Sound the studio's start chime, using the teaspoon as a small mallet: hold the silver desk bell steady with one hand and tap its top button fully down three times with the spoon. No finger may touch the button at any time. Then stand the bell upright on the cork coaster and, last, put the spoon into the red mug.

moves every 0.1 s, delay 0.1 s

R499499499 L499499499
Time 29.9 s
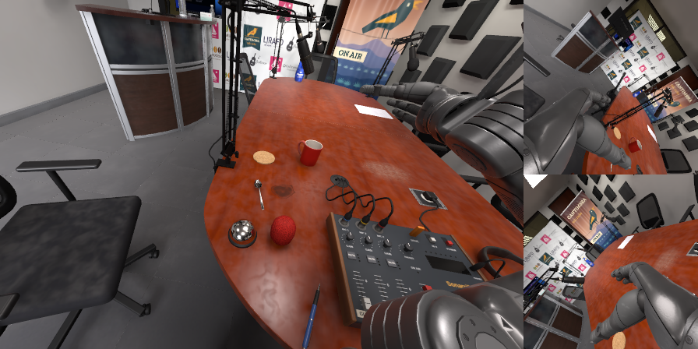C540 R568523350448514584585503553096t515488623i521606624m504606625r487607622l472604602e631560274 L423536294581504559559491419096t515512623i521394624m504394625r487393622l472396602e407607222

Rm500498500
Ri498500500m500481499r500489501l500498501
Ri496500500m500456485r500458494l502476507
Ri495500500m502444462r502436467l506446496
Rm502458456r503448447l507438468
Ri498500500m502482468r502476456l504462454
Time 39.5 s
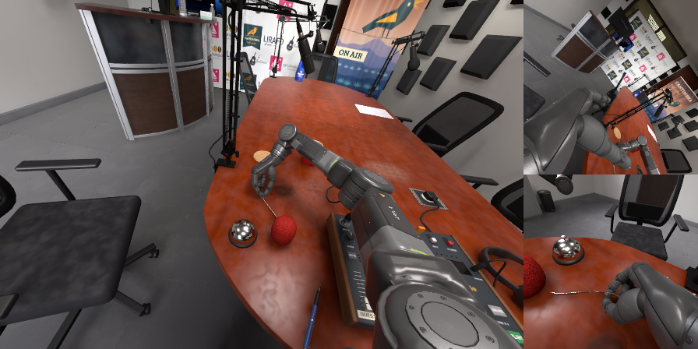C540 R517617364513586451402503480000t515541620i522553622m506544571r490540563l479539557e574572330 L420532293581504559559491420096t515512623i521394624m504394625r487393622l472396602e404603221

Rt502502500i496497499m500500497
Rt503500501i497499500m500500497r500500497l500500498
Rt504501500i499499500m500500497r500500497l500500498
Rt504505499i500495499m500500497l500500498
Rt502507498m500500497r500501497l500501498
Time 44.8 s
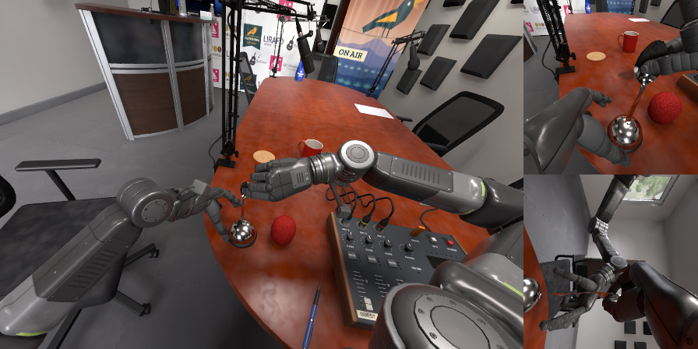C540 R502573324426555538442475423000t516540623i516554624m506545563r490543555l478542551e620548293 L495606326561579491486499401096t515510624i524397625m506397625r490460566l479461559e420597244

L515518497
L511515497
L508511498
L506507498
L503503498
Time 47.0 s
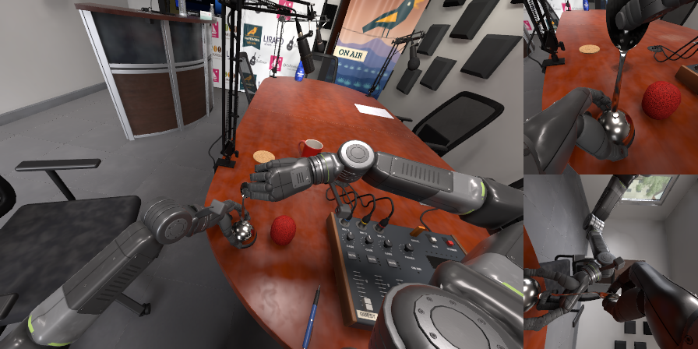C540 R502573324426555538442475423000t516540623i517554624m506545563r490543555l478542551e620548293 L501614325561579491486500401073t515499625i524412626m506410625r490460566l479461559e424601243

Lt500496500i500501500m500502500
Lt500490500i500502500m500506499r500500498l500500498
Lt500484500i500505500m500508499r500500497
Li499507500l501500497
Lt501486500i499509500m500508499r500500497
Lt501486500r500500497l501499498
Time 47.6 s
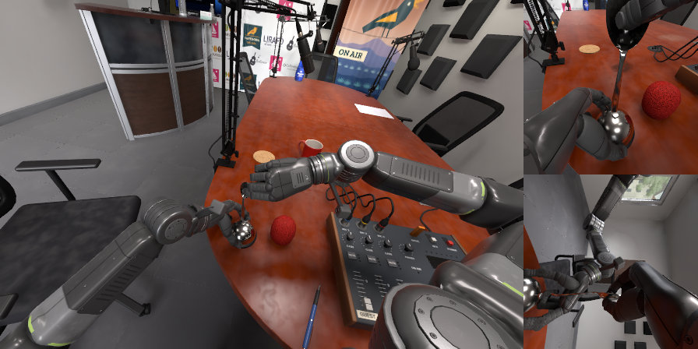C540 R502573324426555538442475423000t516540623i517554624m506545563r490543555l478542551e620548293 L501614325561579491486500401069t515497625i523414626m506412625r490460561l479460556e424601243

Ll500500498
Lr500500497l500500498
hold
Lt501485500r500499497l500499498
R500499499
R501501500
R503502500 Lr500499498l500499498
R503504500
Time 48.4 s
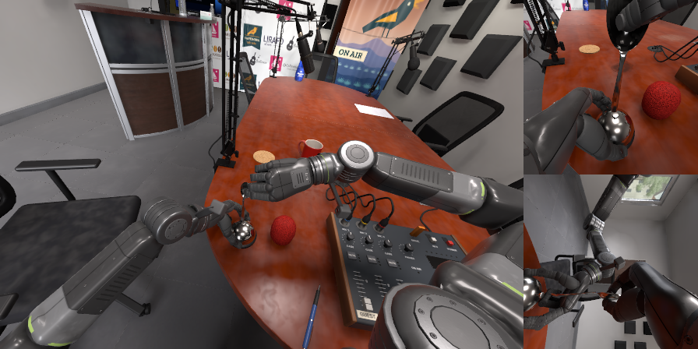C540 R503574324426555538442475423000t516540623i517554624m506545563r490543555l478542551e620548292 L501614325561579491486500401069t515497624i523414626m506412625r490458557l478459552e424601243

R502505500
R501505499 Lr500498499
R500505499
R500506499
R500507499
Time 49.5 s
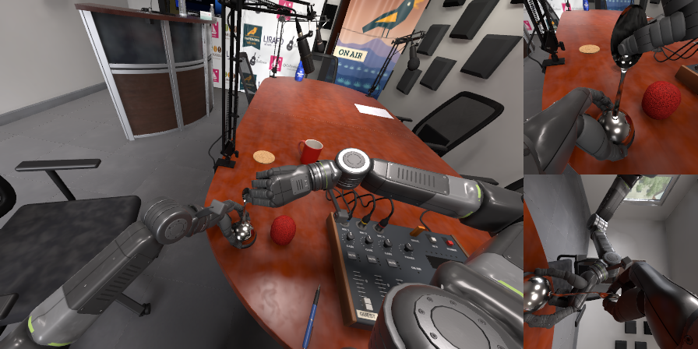C540 R503578324426555538442474423000t516540623i519554624m506545563r490543555l478542551e620548292 L501614325561579491486500401069t515497624i523414626m506412625r490457555l478458551e424601243

R499501499t503523489i502476487
Rt505523489
Rt505524489
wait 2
R500501499
R500502499
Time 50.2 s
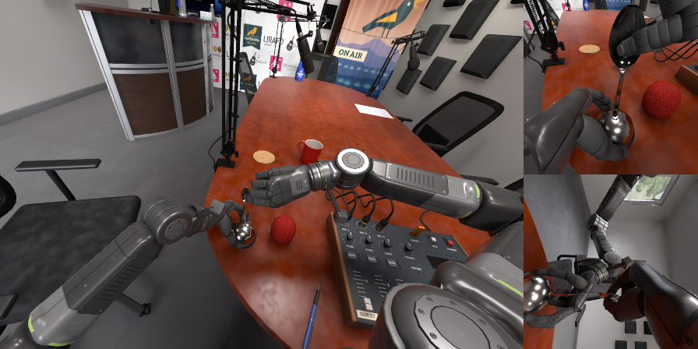C540 R503578324426555538442474423000t514541623i517553624m506545563r490543555l478542551e620548292 L501614325561579491486500401069t515497624i523414626m506412625r490457555l478458551e424601243

hold
hold
R499494499
R499488499t507523489
R499486499
R500488499t506521491i504479490
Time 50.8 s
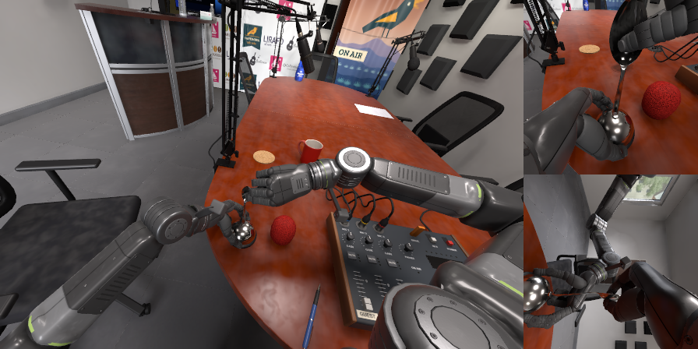C540 R503575324426555538442475423000t515540623i517553624m506545563r490543555l478542551e620548292 L501614325561579491486500401069t515497624i523414626m506412625r490457555l478458551e424601243

R500493498t504513495i502487494
R500499498t504509497i501491496
R499504498t504509497
R499507499
R500509499
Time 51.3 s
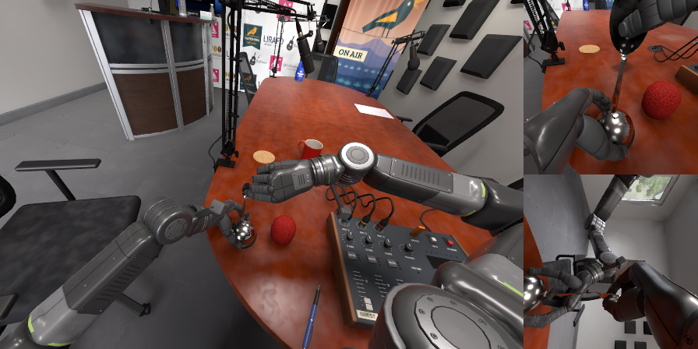C540 R503576324426555538442475423000t516539623i517554624m506545563r490543555l478542551e620548292 L501614325561579491486500401069t515497624i523414626m506412625r490457555l478458551e424601243

R500510499
hold
hold
R500499498
hold
hold
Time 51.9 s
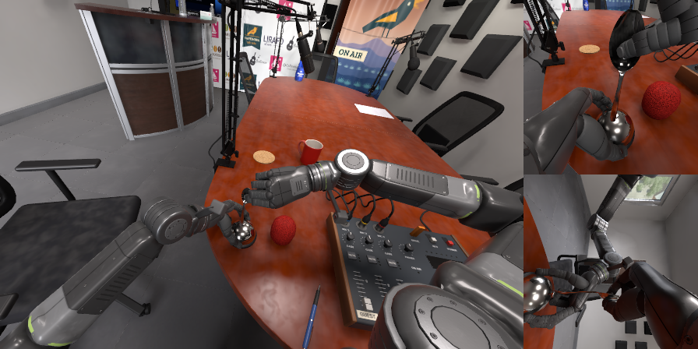C540 R503579324426555538442475423000t516539623i517553624m506545563r490543555l478542551e620548292 L501614325561579491486500401069t515497624i523414626m506412625r490457555l478458551e424601243

R499494499
R499488499
R500485499
R500486499
R500488499
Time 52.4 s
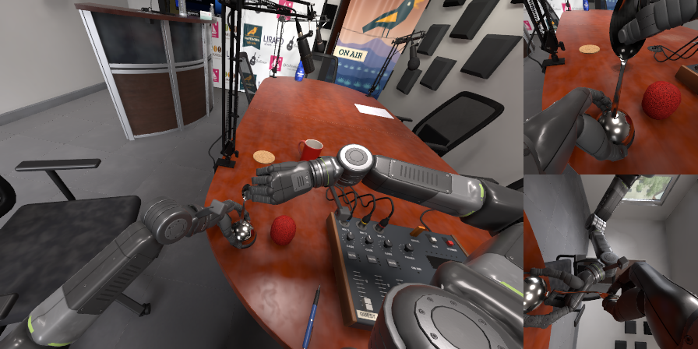C540 R503574324426555538441475423000t516539623i517553624m506545563r490543555l478542551e621548292 L501614325561579491486500401069t515497624i523414626m506412625r490457555l478458551e424601243

R499491499
R500494499
hold
hold
hold
R501502500
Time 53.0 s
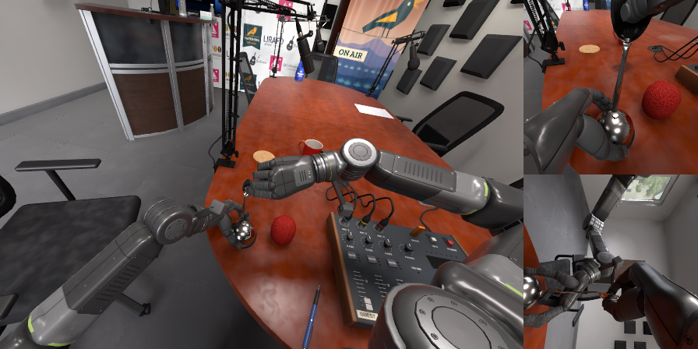C540 R504572324426555538442475423000t516539623i517553624m506545563r490543555l478542551e621548292 L501614325561579491486500401069t515497624i523414626m506413625r490457555l478458551e424601243

R503505502
R504507502
R503507501
R501507500
R500506500
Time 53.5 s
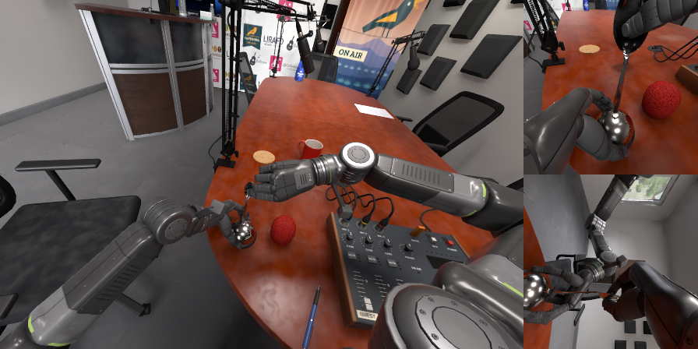C540 R505576326426555538442474423000t516539623i517553624m506545563r490543555l478542551e621548291 L501614325561579491486500401069t515497624i523414626m506413625r490457555l478458551e424601243

R500506499
R500507498
R500505498
hold
Rt503513495i502488495
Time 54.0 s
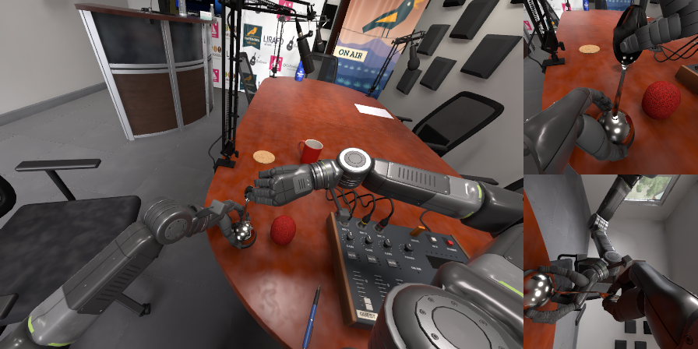C540 R505578326426555538442475423000t516540623i517554624m506545563r490543555l478542551e621548291 L501614325561579491486500401069t515497624i523414626m506412625r490457555l478458551e424601243

Rt504516494i503485494
Rt504518492i504482492
Rt504522490i504478489
R499501499t505524488i505476487
hold
hold
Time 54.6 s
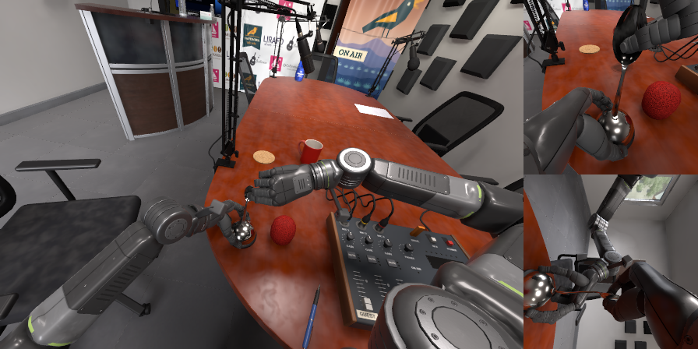C540 R505578326426555539442475423000t516541623i517553624m506545563r490543555l478542551e621548292 L501614325561579491486500401069t515497624i523414626m506412625r490457555l478458551e424601243

hold
R499495498
R499489498 Li500508499m499507500
R500486499
R500488499t503520491i504479489
R500494499t502513495i502486494
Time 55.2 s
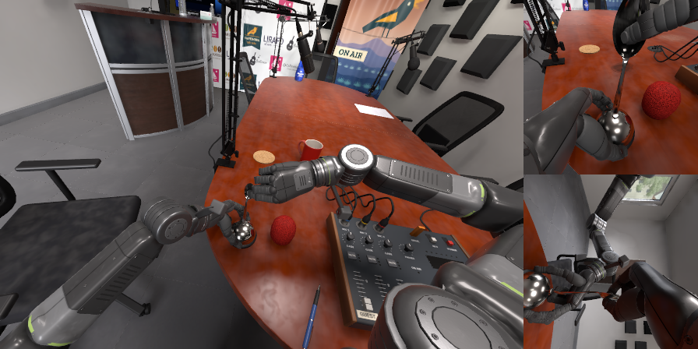C540 R505575326426555538441474423000t516541623i517553624m506545563r490543555l478542551e621548291 L501614325561579491486500401069t515497624i524414625m506413625r490457555l478458551e424601243

R499499498t502508497i502490496
R499504499
R500507499
R500510499t502510497
R500510498
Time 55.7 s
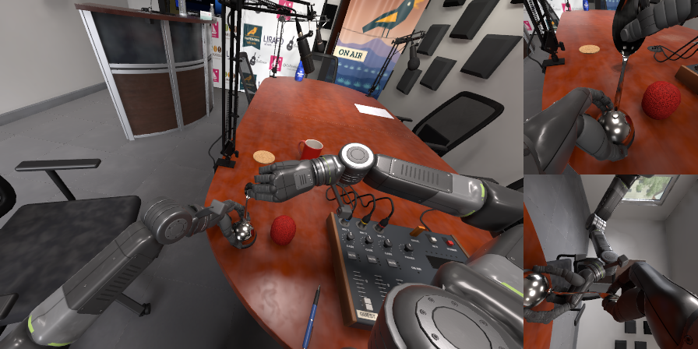C540 R505576326426555538442475423000t517539623i517553624m506545563r490543555l478542551e621548291 L501614325561579491486500401069t515497624i524414625m506413625r490457555l478458551e424601243

R500506498
Rt502511496i501489495
Rt504514495i502486494
Rt504517493i502483492
R499501499t505520492i504481491
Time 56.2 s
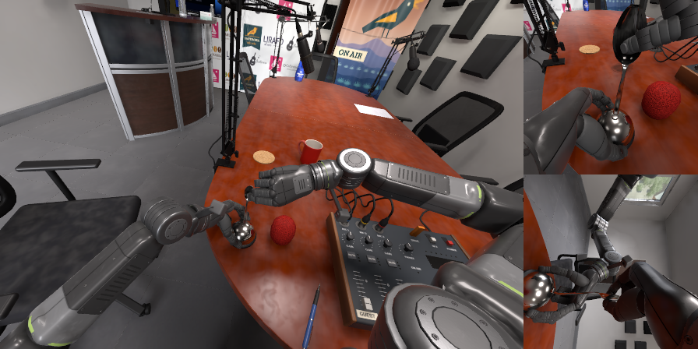C540 R508582326426554539441475423000t515540623i520553624m506545563r490543555l478542551e624552292 L504618325561579491486500401069t515497624i524414625m506413625r490457555l478458551e427605244

R499494499t505523489i501476487 Lt501493500i500504500m500504500
R499479500t507523489i498477487 Lt499500500i500501500m500501500
R501460502497503502500t512516493i502484492 Lt500501500i500499500m500499500
R503447506493508504500t512508498i500492497e502504495 Lt500501500i500498500m500498500
R505444510487513507500i501493497e504508493 Lt500501500i500497500m500497500
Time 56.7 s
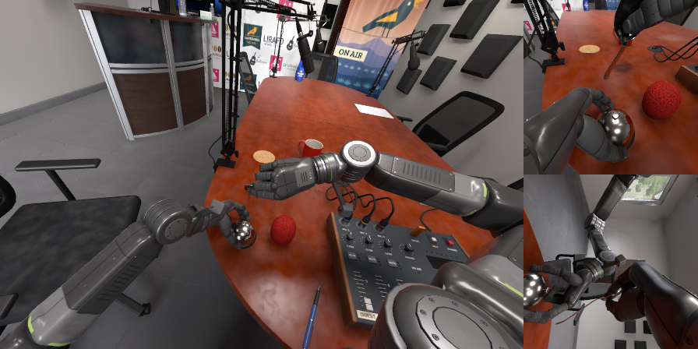C540 R505566327426555539439470427000t511540623i517552624m506545563r490543555l478542551e621548290 L501614325561579491486500401072t515500624i524413625m506411625r490457555l478458551e424601243

R506450514482518509500t511510497e503510493 Lt500502500i500497500m500497500
R507463517479521510500t508514494i502489495e504509491 Lt500508500i500489500m500491500r500502504l500501503
R508475519478522511500t504516494i503486494e505510489 Lt500512499i500485500m500486500
R509485520479522511500t501518492i503483492e505508488 L497493500t500509499i499490500r500502507l501502506
R509494521479522511500t499515494i502485493e505505488 L491486500t500503499i499497500r500500504
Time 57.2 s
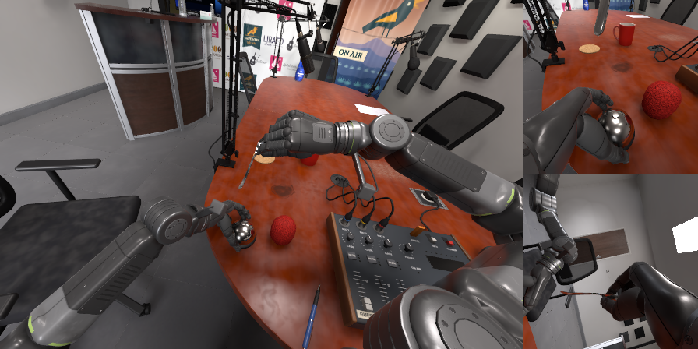C540 R509551335431557544428443460000t521541623i518553624m506545563r490543555l478542551e623552286 L501614325561579491486499401096t515510624i524399625m506399625r490459559l478459553e424601243

R509501521478522510500t498508497i499490496e505496487 L482476501i500498500r500500503l500500503
R509508522478522510500e504486487 L475468502r500500502l500500502
R509515522478522510500i501491496e503478488 L469461502500499498500l500500502
R509520522479522511500 L465456501500496495500r500500502
R510526521479522511500t499510496i502489495 L461455496499492491500
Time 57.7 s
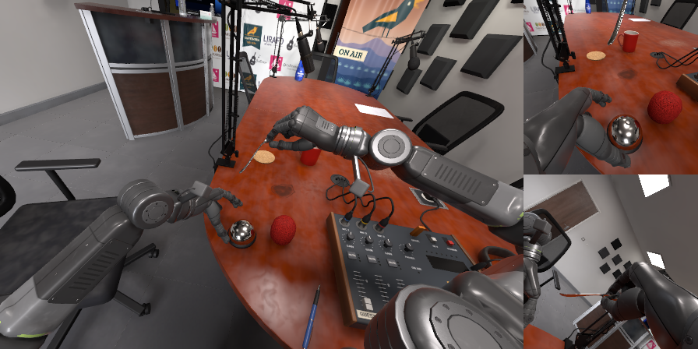C540 R514554347437563546434426511000t520540623i517553624m506545563r490543555l478542551e625545281 L490601326562578492487500401096t515511623i524396625m506396625r490459564l478461558e417594244

R509532521478523510500t499509497i502491496 L457455488498487486500r500500502l501500501
R509537521479523510500e487464513 L456458481498484483500r500501501e472502472
R508542521479522510500t499510497i502489496e485474522 L456460478499484483500
R508547519479522510500t499513495i502486494 L458461478500486484500
R509553518478522510500t499516493i503484492 L459462478500487486500
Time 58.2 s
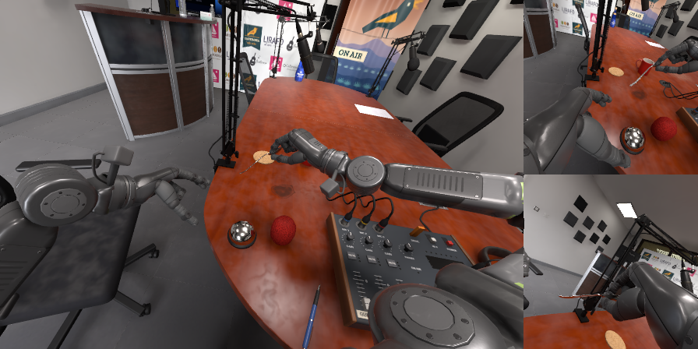C540 R522576358442568544461429558000t519540624i517553624m506545563r490543555l478542551e623535288 L474583320579561507510498400096t515511623i524396625m506396625r490460566l479461560e407598232

R508556515479522510500t500519492i504481491 L463466479500489488500
R507554512481520509500t499521490i504479489 L469471481501491490500
R505548509484517507500t500524488i505477487 L475477485501493492500
R503538506488513505500t500523489 L481482488501495493500
R501529503491509504500i505476487e491515516 L488488492501496496500
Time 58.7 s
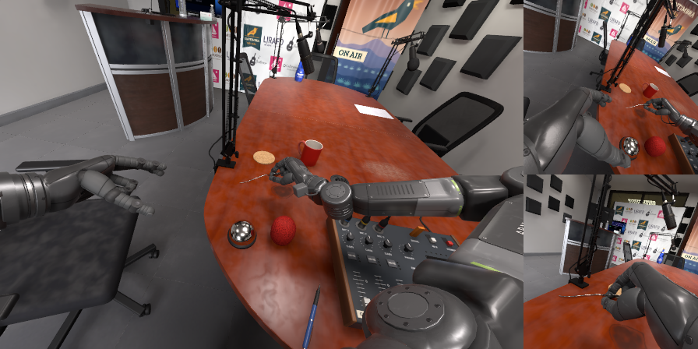C540 R525604365445574539496451587000t519541623i517553624m506545563r490543555l478542551e618546301 L457568312587545522526496404096t515511623i524396625m506396625r490460566l479461560e401598222

R501523501493507503500t498516494i503483492e491506514 L495494495
R501521500495505502500t497508497i502490496m500500499e492505512
R500521500
R500520500499501500500i500490496
R500518499
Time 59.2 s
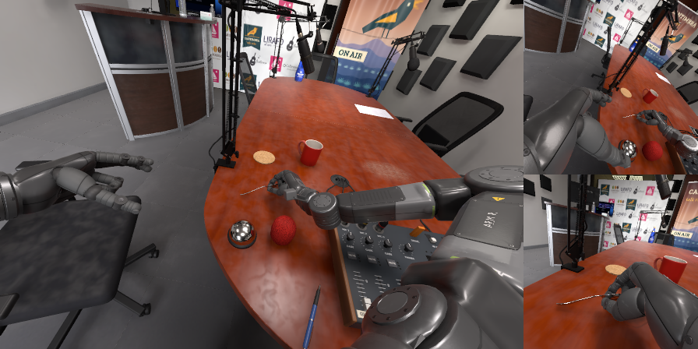C540 R526615365446575538504457590000t518540623i517553624m506545562r490543555l478542551e615551306 L456567311587544524528496404096t515511623i524396625m506396625r490460566l479461560e400598221

R500512498 L500499499
hold
Rt499504499i501495498
Rt501500500i500499500
Rt500499500i500501500
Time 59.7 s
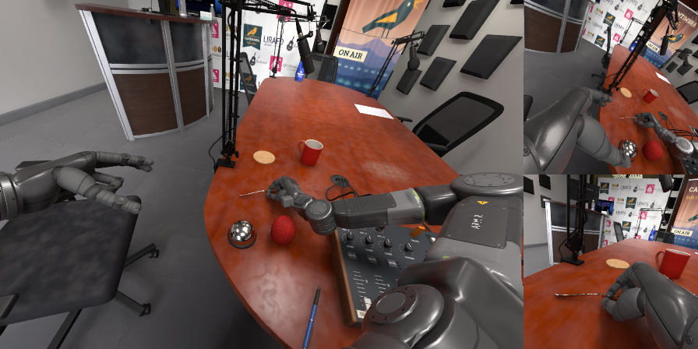C540 R526619365446575538505458591000t518539624i517554624m506545562r490543555l478542551e615553306 L456567311587544524528496404096t515511623i524396625m506396625r490460566l479461560e400598221

Rt500499500i500502500
Rt500498500i500502500
Rt500498500i500503500
Rt499491500i499510500m500498503r500498504l500499503
Rt498487501i499514501m500499507
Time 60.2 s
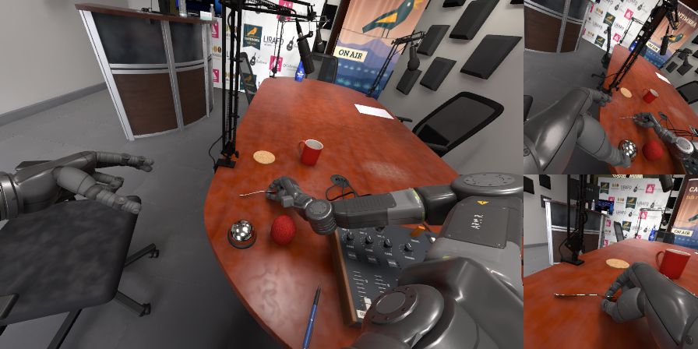C540 R526619365446575538504458591000t518536624i517557624m506545562r490543556l478542551e615553306 L456567311587544524528496404096t515511623i524396625m506396625r490460566l479461560e400598221

Rt498488500m500499505r500498507l501498506
R500499499t498491501i499507501m500500507r500500504l501499503
Rt498491500m500500505r500500504
Rt497491501m500500506r500500502l500500502
Rt497490501m500500502r500500502
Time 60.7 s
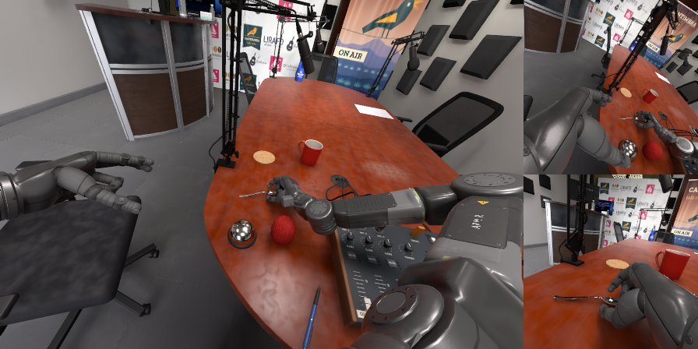C540 R526619365446575538504458590015t517527624i515571626m507543571r490541563l478540556e615553306 L456567311587544524528496404096t515511623i524396625m506396625r490460566l479461560e400598221

Rm500500502r500500502
Rt496490501l500500502
R500499498t496489501r500499501
R500498499r500499501
R500497499t496489501l501500501
R500497498t496490501
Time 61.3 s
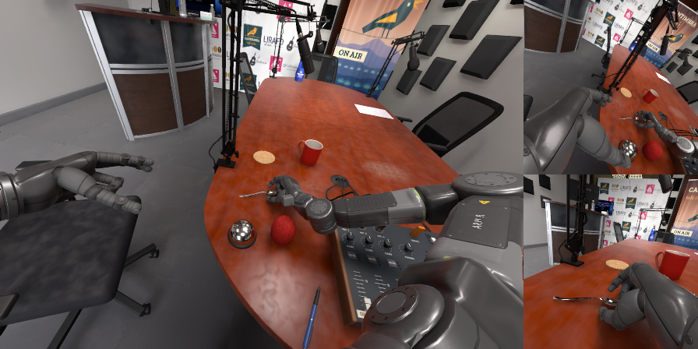C540 R526618366446575538505458591019t516523624i515571626m507543574r490540566l478540559e615552306 L456567311587544524528496404096t515511623i524396625m506396625r490460566l479461560e400598221

R500496498
R500496498
R500496499t497495500
R500496499t498497500
Rt499500500
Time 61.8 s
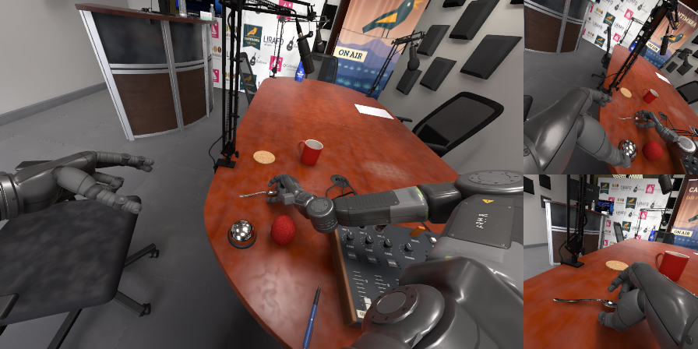C540 R526617365446575538504458591026t513516625i515571626m507543574r490540566l479539560e615551306 L456567311587544524528496404096t515511623i524396625m506396625r490460566l479461560e400598221

Rt500502500
Rt502506500
Rt502506500
R500497499t502501500i500504500
R501488497t501493500i500510500
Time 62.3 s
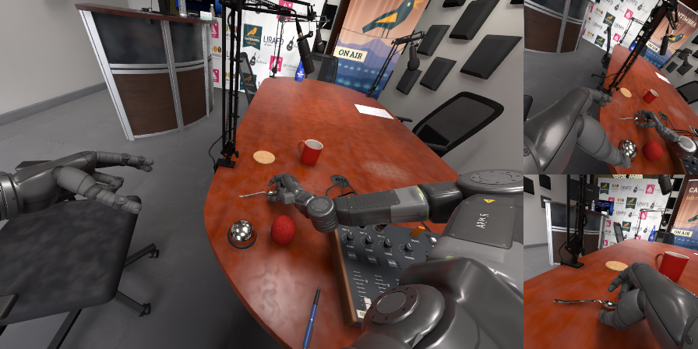C540 R526616365446575538504458591022t514521625i515572626m507543574r490540566l479539560e615551306 L456567311587544524528496404096t515511623i524396625m506396625r490460566l479461560e400598221

R502478495500499500500t501487500i500515500
R502470493499493501500t500483500i500517500
R500468491496486502500t500482500i500517500
R497471489494480502500t500482499i500517499
R493477488493477502500t500485498i500514498e503474483
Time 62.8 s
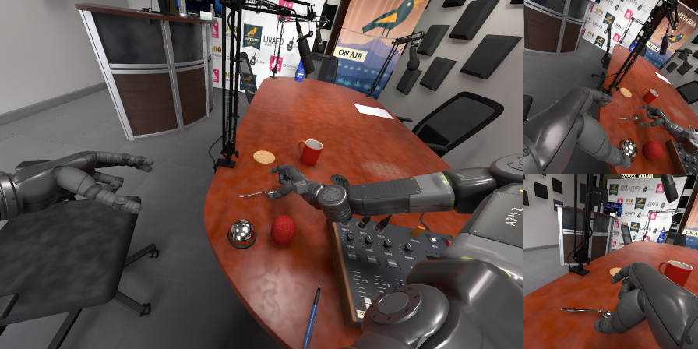C540 R525603361438576522487463592063t515494625i515600625m507543574r490540566l479539560e616536299 L456567311587544524528496404096t515511623i524396625m506396625r490460566l479461560e400598221

R491483488492475501500e505491487
R490487487492475500500
R489490487492475499500
R487492486492474498500
R484493485492472497500
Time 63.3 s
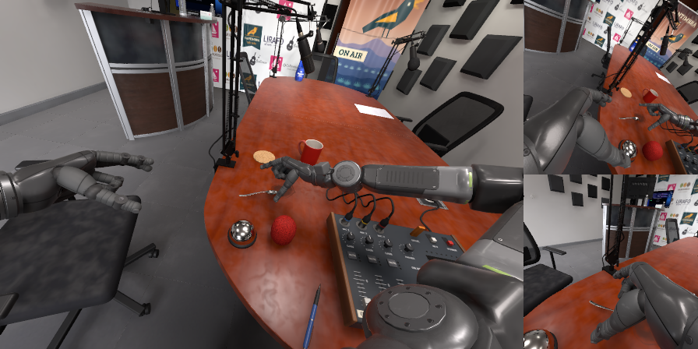C540 R521598355437577489454474585071t515488623i515605624m507543574r490540566l479539560e621542295 L457566311587544524528496404096t515511623i524396625m506396625r490460566l479461560e400598221

R481494483492470495500
R479496481492468494500
R479499481492467493500
R480501481493467492500
R482503482495468492500
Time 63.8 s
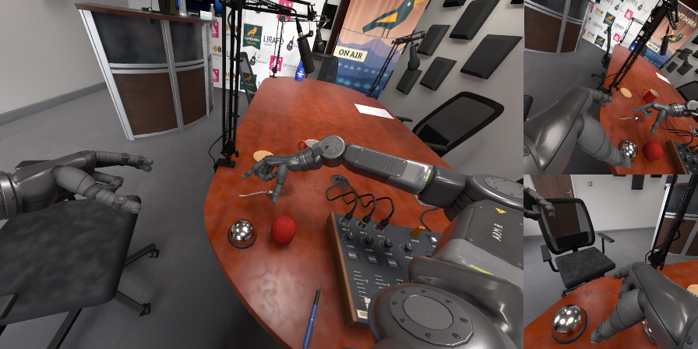C540 R509594345461578451415490551071t515488623i515605624m507543574r490540566l479539560e609555309 L453563311587544524528496404096t515511623i524396625m506396625r490460566l479461560e397594220

R486505483497472492500
R489507485498476493500
R493508487499483495500
R495508489500490497500
R498505493
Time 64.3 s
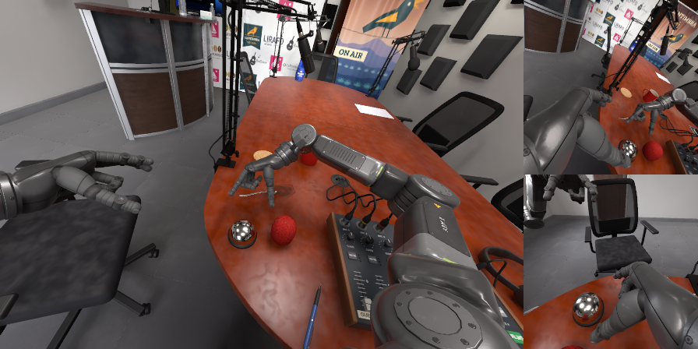C540 R505597338488578439402500519071t515488623i515605624m507543574r490540566l479539560e597566319 L453563311587544524528496404096t515511623i524396625m506396625r490460566l479461560e397594220

hold
R500500498
hold
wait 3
Ri502501500m499500504
Ri504501500m499502521
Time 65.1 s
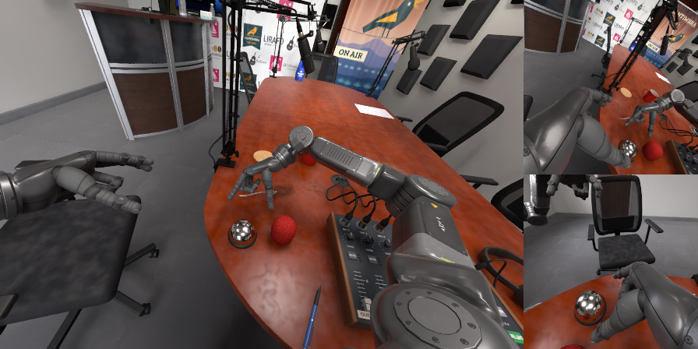C540 R505598338489579439402500518071t515488623i515605624m506543575r490540566l479539560e597566319 L453563311587544524528496404096t515511623i524396625m506396625r490460566l479461560e397594220

Ri507501500m498522542
Ri507500500m500555545
Rm501554529
Rm502537510
Rm501519500
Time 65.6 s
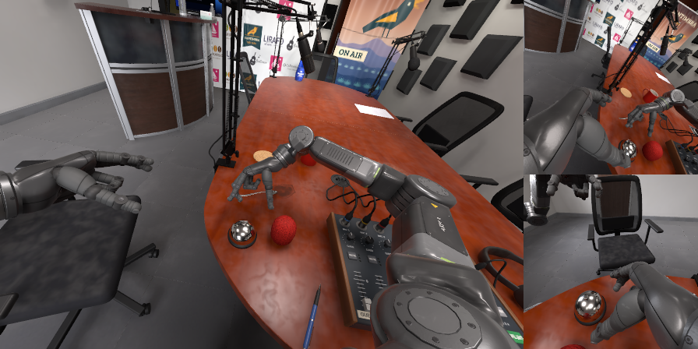C540 R505598338489579439402500518095t515488623i523602626m506594626r490540566l479539560e597566319 L453563311587544524528496404096t515511623i524396625m506396625r490460566l479461560e397594220

hold
R500499498t500502501i500502500m500502499
R498504494t500503501i500501500m500497500
R497510488t500509503i500497501m500494501r500500498l500500498
R496518482t500501500i500501500m500499500r500500501l500499500
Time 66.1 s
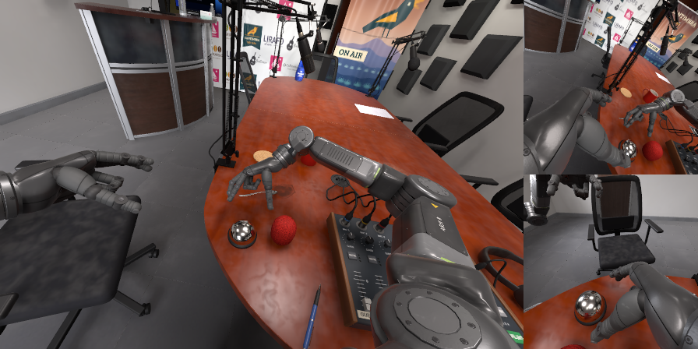C540 R504600336489579439402500518096t515491624i523602625m506602626r490540566l479540559e597566319 L453563311587544524528496404096t515511623i524396625m506396625r490460566l479461560e397594220

R495521479i500501500m500501500r500500501
R495522479r500500501l500500501
R496521481
R497518484
R497515487
